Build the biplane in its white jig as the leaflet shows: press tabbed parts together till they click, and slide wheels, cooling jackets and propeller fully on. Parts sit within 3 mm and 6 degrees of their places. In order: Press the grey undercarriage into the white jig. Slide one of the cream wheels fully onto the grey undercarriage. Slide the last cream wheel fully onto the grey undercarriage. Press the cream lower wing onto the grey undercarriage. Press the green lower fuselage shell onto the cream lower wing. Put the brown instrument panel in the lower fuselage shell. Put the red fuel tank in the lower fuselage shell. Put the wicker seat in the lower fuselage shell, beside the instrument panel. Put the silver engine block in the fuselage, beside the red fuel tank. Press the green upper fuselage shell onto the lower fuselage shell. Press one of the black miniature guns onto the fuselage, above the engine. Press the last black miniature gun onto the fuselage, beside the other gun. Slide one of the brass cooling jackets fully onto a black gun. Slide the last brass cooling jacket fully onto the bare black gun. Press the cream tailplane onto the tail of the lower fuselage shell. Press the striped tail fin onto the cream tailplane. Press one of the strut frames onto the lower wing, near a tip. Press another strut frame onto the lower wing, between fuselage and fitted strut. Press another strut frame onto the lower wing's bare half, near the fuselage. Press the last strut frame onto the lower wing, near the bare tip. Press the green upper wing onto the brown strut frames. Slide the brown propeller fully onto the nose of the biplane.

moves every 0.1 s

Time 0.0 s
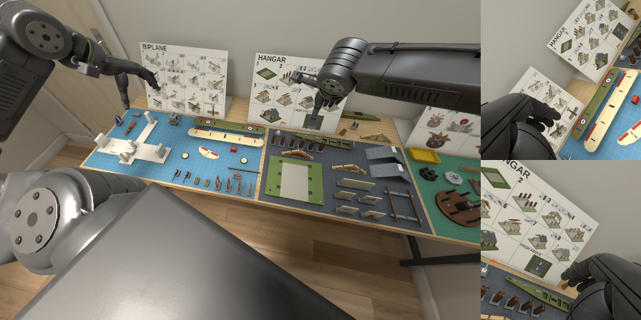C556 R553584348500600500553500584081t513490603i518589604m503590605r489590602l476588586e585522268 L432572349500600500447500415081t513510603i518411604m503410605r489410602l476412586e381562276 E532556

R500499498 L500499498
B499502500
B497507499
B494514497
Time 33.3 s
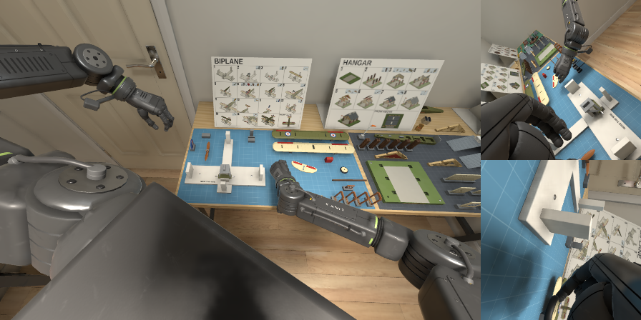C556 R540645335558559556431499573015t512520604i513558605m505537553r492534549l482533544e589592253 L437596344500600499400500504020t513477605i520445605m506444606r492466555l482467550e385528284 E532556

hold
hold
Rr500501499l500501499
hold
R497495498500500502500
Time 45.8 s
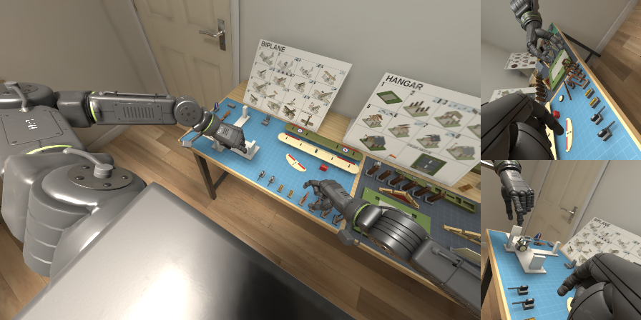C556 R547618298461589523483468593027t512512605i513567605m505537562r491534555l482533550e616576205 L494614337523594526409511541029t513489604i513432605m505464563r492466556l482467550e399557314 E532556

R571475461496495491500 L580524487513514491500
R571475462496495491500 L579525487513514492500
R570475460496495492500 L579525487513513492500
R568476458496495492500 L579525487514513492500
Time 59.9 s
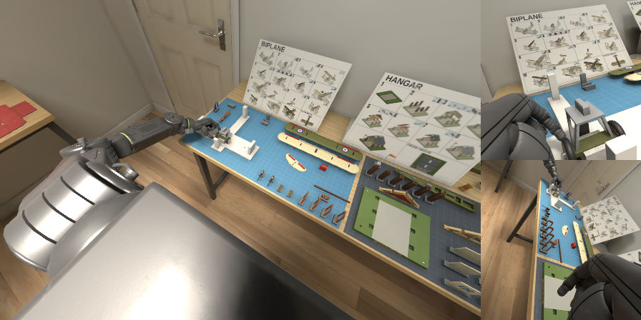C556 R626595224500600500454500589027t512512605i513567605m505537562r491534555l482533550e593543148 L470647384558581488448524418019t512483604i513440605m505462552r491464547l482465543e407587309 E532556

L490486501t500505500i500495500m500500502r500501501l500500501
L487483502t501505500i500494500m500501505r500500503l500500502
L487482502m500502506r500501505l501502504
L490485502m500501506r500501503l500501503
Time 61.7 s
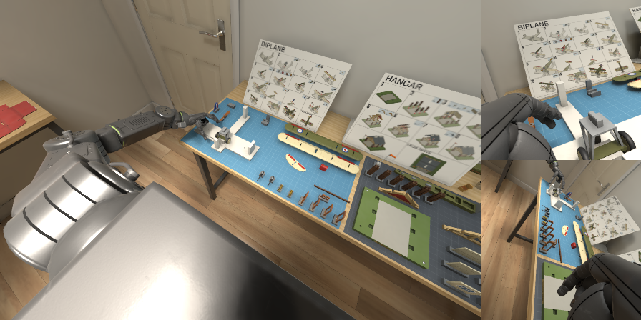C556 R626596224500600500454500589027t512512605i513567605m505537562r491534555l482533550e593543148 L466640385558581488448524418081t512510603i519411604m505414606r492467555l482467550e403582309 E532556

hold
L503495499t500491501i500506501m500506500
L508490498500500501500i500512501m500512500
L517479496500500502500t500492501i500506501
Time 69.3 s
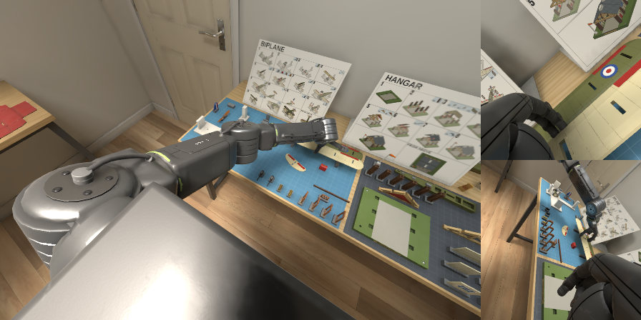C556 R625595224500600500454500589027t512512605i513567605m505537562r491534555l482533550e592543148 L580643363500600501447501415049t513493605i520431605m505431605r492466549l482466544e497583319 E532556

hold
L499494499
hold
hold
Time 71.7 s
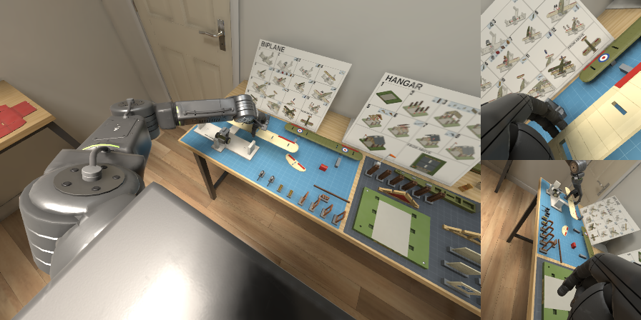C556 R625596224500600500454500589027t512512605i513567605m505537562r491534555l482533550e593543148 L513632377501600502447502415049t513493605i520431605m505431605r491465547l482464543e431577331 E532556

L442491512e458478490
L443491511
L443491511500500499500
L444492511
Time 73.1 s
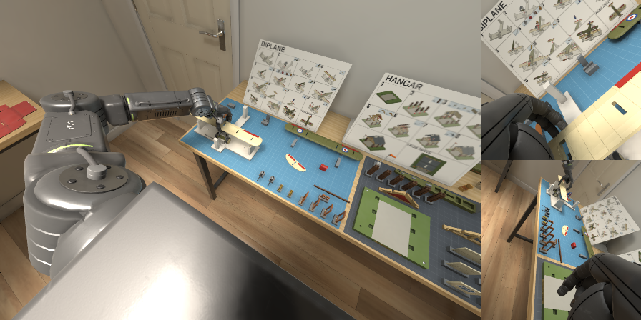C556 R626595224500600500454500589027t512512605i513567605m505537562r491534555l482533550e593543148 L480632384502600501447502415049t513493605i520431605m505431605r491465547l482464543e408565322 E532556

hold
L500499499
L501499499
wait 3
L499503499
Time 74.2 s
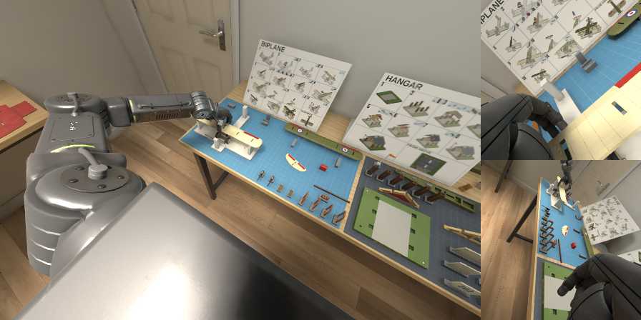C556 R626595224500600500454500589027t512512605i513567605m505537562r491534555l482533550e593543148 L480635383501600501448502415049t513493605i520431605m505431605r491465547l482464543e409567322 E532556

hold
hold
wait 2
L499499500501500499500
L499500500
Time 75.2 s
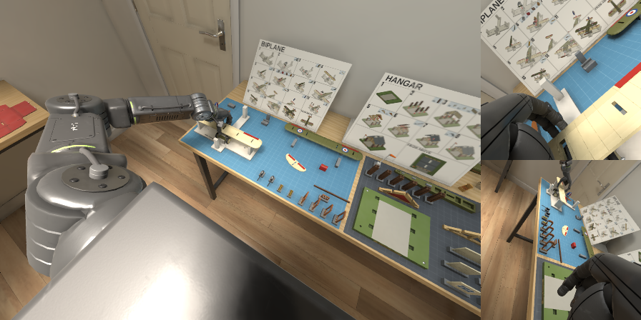C556 R626595224500600500454500589027t512512605i513567605m505537562r491534555l482533550e593543148 L480636383502600502448503415049t513493605i520431605m505431605r491465547l482464543e409567322 E532556

L499503499
L500503500
hold
L500501499t502488499m500505499r500499500
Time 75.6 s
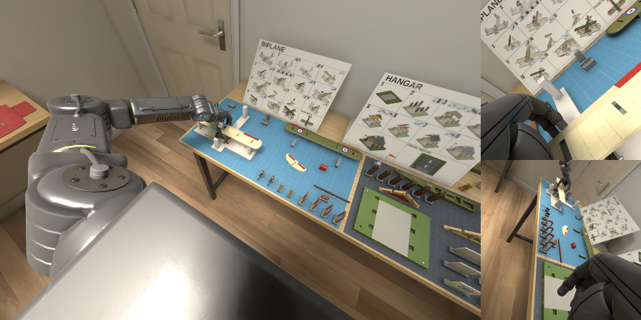C556 R626595224500600500454500589027t512512605i513567605m505537562r491534555l482533550e593543148 L480637383502600502448503415049t513493605i520431605m505431605r491465547l482464543e409568322 E532556

L499500499
hold
hold
L499501499
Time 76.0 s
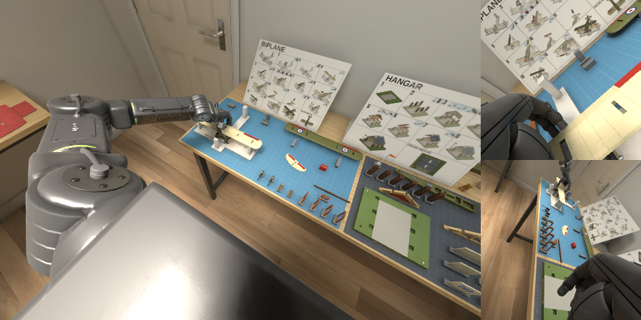C556 R626595224500600500454500589027t512512605i513567605m505537562r491534555l482533550e593543148 L480637383502600502448503415049t514493605i520431605m505431605r491464547l482464543e409568322 E532556

L499503499501501500500
L499505499501502500500
L499505499500503500500
hold
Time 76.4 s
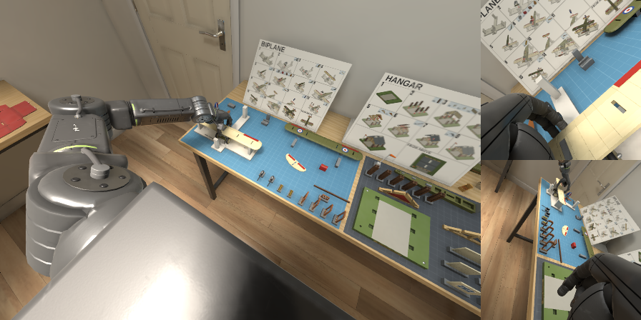C556 R626595224500600500454500589027t512512605i513567605m505537562r491534555l482533550e593543148 L480639383502600503446503416049t514493605i520431605m505431605r491464547l482464543e409568322 E532556

hold
Lt499488499i499507499
hold
hold
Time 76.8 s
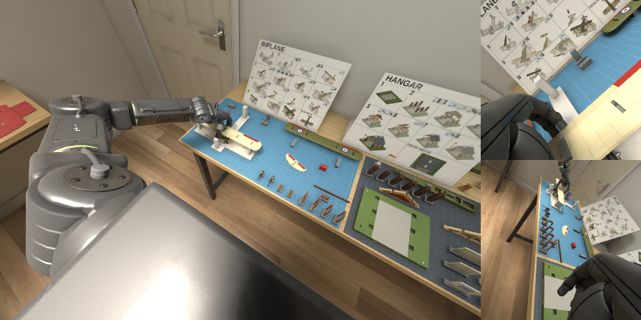C556 R626595224500600500454500589027t512512605i513567605m505537562r491534555l482533550e593543148 L480639383502600502445503416049t514493604i520431605m505431605r491464547l482464543e409568322 E532556

Lt500494500i500503500m500503500
Lt501500500i500500501m500501500
Lt501501500i500499500m500499500
Lt500502500i500499500m500498500
Lt500502500i500498500m500498500
Lt500503500i500497500m500497500
Lt500507500i500492500m500492500r500502502l500502502
Lt499505500r500503503l500501502
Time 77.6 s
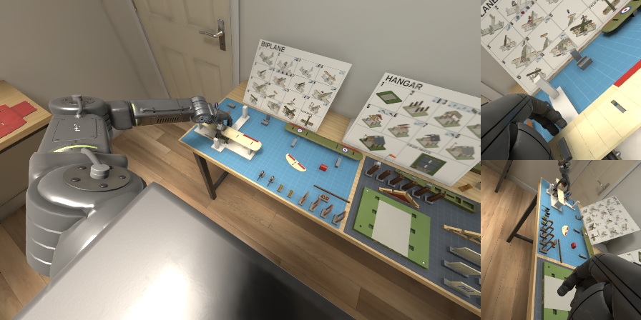C556 R626595224500600500454500589027t512512605i513567605m505537562r491534555l482533550e593543148 L480639383502600502445503416060t514498605i520426606m506426606r491464547l482465543e409568322 E532556

Li500495500r500501505l500501503
Lr500500504
L500496500t499500500r500500503l501502503
L500489499l501502503
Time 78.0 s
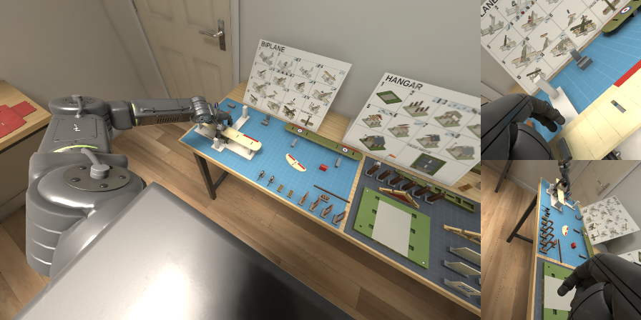C556 R626595224500600500454500589027t512512605i513567605m505537562r491534555l482533550e593543148 L480639383502600502445503416068t513501604i520421606m506421605r491466552l482466546e409568322 E532556

L500484499500504500500r500500502l501501503
L499484499500511500500
L499488499500521500500r500500502
L499494499500531500500l500500501
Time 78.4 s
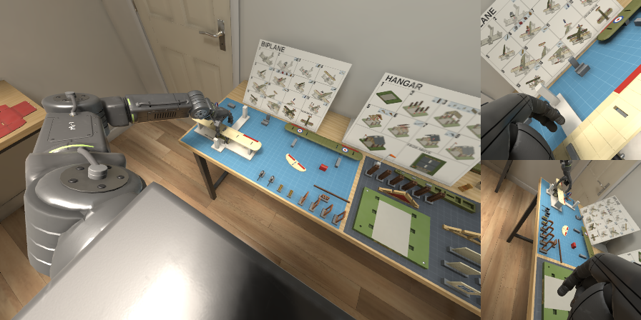C556 R626595224500600500454500589027t512512605i513567605m505537562r491534555l482533550e593543148 L480634383502600502437503422068t513501604i520421606m506421605r491466555l482467549e408566322 E532556

L498497500500537501500
L499498501500540501500
L500498501501542500500
L501498499500543499500
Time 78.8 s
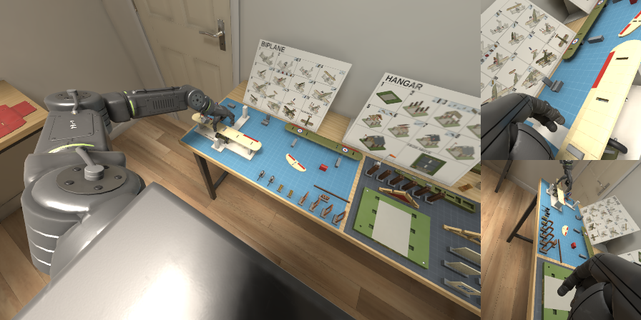C556 R626595224500600500454500589027t512512605i513567605m505537562r491534555l482533550e593543148 L480634383501600501411501455068t513501604i520421606m505421605r491466555l482468550e410566323 E532556

L501499498500543499500
L501499498500543499500
L501499499500543500500e530510514
L500499499501543500500
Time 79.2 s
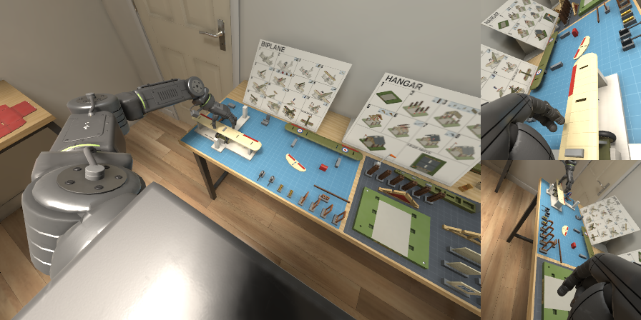C556 R626595224500600500454500589027t512512605i513567605m505537562r491534555l482533550e593543148 L480634383501600500400501501068t513501604i520421606m505421605r491466555l482468550e417570327 E532556

L500501499500537501500
L500504498500527501500
L500505498500516501500
L499505499
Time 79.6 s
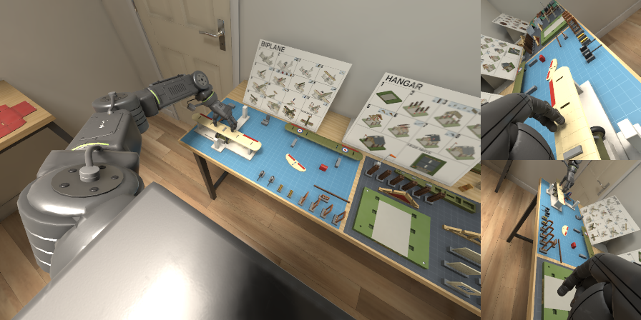C556 R625596224500600500454500589027t512512605i513567605m505537562r491534555l482533550e593543148 L480635383501600500406501534068t513501604i520421606m505421605r491466555l482468550e426572331 E532556

L499504499500504500500
L499504500
L499504499500502500500
L499505499m500499500
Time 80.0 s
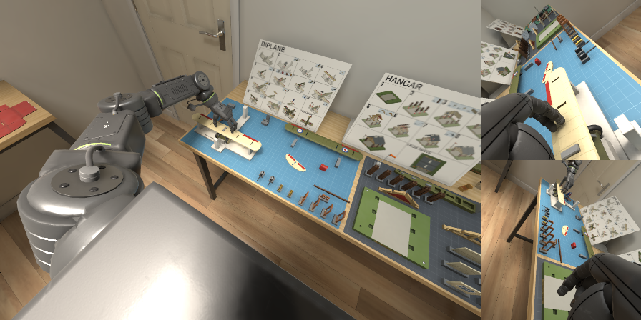C556 R625596224500600500454500589027t512512605i513567605m505537562r491534555l482533550e593543148 L480636383501600500407501538068t513501604i520421606m505421605r491466555l482468550e428573331 E532556

L499506499
L499507499500501501500
L499509500
L498510500
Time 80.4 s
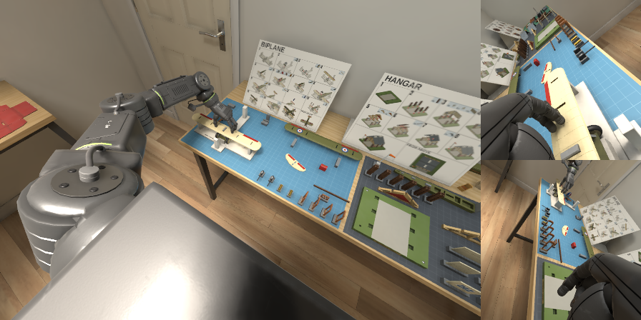C556 R626596225500600500454500589027t512512605i513567605m505537562r491534555l482533550e593544149 L480636384501600500408501539068t513502604i520421606m505422605r491466555l482468550e429573332 E532556

L498510500m501497501
hold
L498506500t499498500
L498501499500499500500
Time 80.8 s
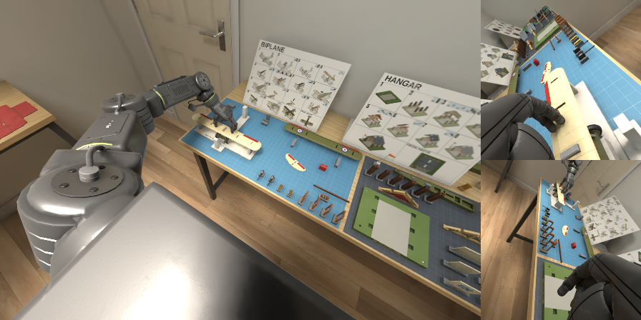C556 R626596225500600500454500589027t512512605i513567605m505537562r491534555l482533550e593543149 L480636384501600500408501539068t513502604i520420606m505422605r491466555l482468550e429573332 E532556

L498497499500496500500i500500499m501496501
L498493499500490500500
L499492499500481501500
L499492499500471500500i500499500m500500501e471489489
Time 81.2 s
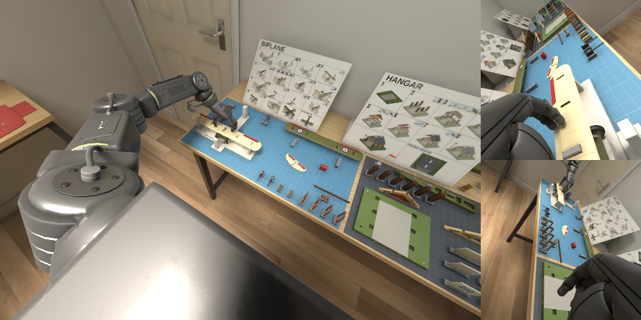C556 R625595224500600500454500589027t512512605i513567605m505537562r491534555l482533550e593543147 L480635383500600500405500530069t512500604i520421605m506418605r491466555l482468550e425572330 E532556

L499495499500464500500t500501500m499502500e469487488
L499497498500460499500
L499498499500458499500
L500499499500458499500
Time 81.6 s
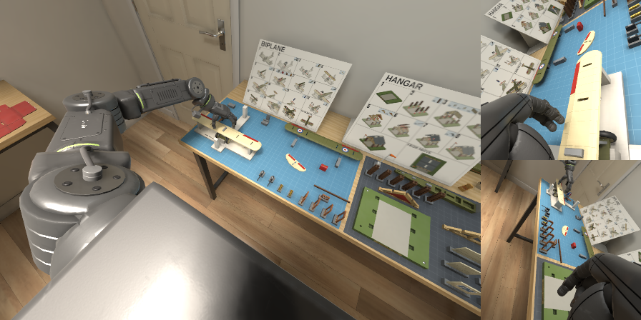C556 R626595224500600500454500589027t512512605i513567605m505537562r491534555l482533550e593543148 L480634383499600500402499482069t512501604i520420605m505420606r491466555l482468550e415568326 E532556

L500498499500458499500
L500498498501458499500
L500498498501458499500
L500498498500458499500
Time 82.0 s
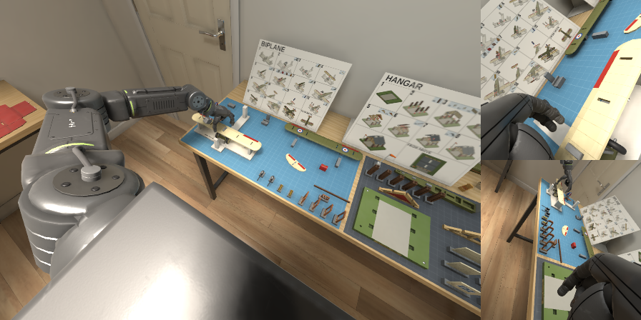C556 R626595224500600500454500589027t512512605i513567605m505537562r491534555l482533550e593543148 L479634383499600500420499440069t512501604i520420605m505420606r491466555l482468550e409564323 E532556

L501499499500462499500
L501501500501468499500
L500505500501477499500
L500509500501486499500
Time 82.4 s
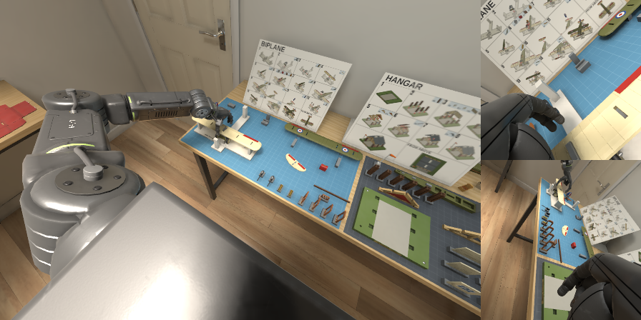C556 R626595224500600500454500589027t512512605i513567605m505537562r491534555l482533550e593543148 L480634383500600500443500418069t512501604i520420605m505420606r491466555l482468550e409565323 E532556

L499512500
L499514499
L499512499
hold
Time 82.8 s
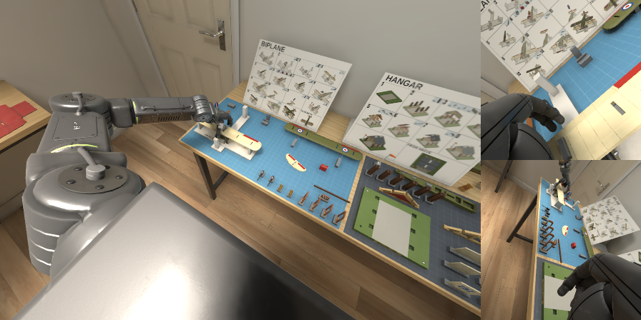C556 R626595224500600500454500589027t512512605i513567605m505537562r491534555l482533550e593543148 L480639383500600500447500415069t512501604i520420605m505420606r491466555l482468550e410567323 E532556

hold
hold
hold
Lt500496500i500505500m500502499
Lt500494500i500507500m500505499
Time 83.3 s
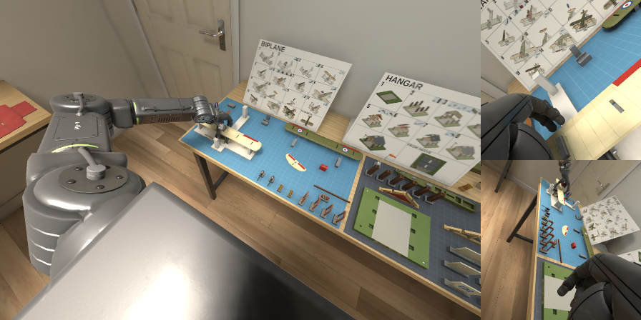C556 R626595224500600500454500589027t512512605i513567605m505537562r491534555l482533550e593543148 L480639383500600500447500415065t512499604i520423605m505421605r491466555l482468550e410567323 E532556

Lt500494500i500507500m500505500
Lt500494500i500507500m500505500
Lt500494500i500506500m500505500
Lt500495500i500501500m500505500
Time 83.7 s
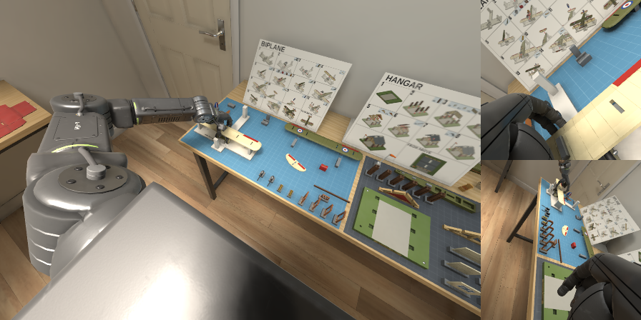C556 R625595224500600500454500589027t512512605i513567605m505537562r491534555l482533550e593543148 L480639383500600500447500415052t512492604i520428605m505427605r491466555l482468550e410567323 E532556

Lt500495500m500505500
Lt500498500i500503500m500501500
Lt501493500i499506500m500503500r500500499l500499499
Lt501489499i499508500m500505499r500500497l501500498
Lt501488499m500506499l501500498
Lt501488499i500509500m500507499l501500498
Lr500500498l501500498
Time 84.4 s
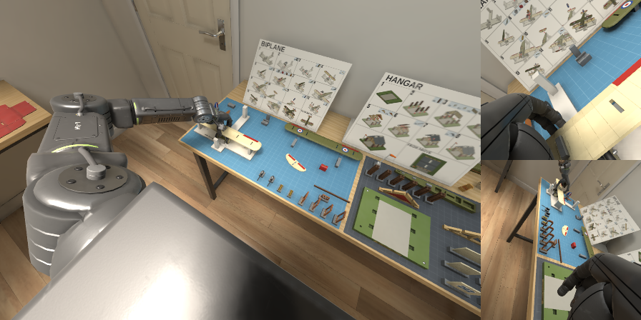C556 R625595224500600500454500589027t512512605i513567605m505537562r491534555l482533550e593543148 L480640383500600500447500415049t513490604i520429605m505428605r491466553l483467548e410567323 E532556

Lr500500498l500500498
L499497499t500488499r500500498l500500498
hold
L500496499r500500498l500499498
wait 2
